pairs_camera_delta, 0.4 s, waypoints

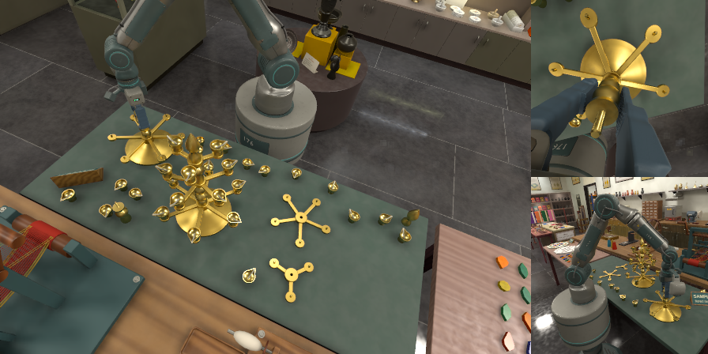R -446 -210 1023, -10 60 80, -52 -71 47, 35. Base. Camera 878, 9 -58 -81

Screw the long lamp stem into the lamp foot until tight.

position x=+1 y=+0 z=+1 rotation rx=+0.3 ry=+0.9 rz=+0.1 grip=+15 | base forward=+0 left=+0 turn_left=+0.0
